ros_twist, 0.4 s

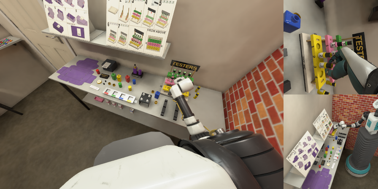R 458 -439 111, 4 -51 -86, 100 6 0, 13, tips 15 26 124, 16 64 126, 7 45 63, -10 42 56, -22 41 51. Base. Head -14 55. Camera 61 -22 711, 55 -14 -82, -24 -97 0

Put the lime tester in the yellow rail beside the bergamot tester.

twist: {linear: {x: 0.001, y: 0.000, z: 0.011}, angular: {x: 0.00, y: 0.00, z: 0.00}}
gripper: {position: 0.017}
thumb: {thumb_x: -0.001, thumb_y: 0.005, thumb_z: 0.000}
index: {index_x: 0.000, index_y: -0.003, index_z: 0.000}
middle: {middle_x: 0.000, middle_y: -0.005, middle_z: 0.020}
ring: {ring_x: 0.000, ring_y: -0.004, ring_z: 0.019}
little: {little_x: 0.000, little_y: -0.003, little_z: 0.011}
cmd_vel: {linear: {x: 0.000, y: 0.000}, angular: {z: 0.000}}
head: {pan: 0.00, tilt: 0.00}
